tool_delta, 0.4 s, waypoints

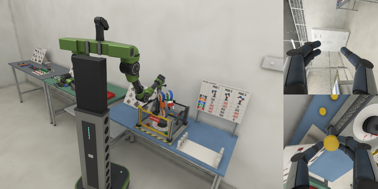R 245 814 1804, 7 100 2, 15 1 -99, 33, tips 0 -26 145, 12 25 146, -12 24 147. L -866 666 1681, -84 7 53, 6 100 -4, 49, tips 0 34 146, 12 -33 146, -12 -32 146. Base. Camera 1842, 3 41 91, 100 -6 0

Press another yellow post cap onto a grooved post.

R500500501499499500508t500497500i500504500m500504500 L501500500500500500499t500500500i500500500m500500500 B501500501
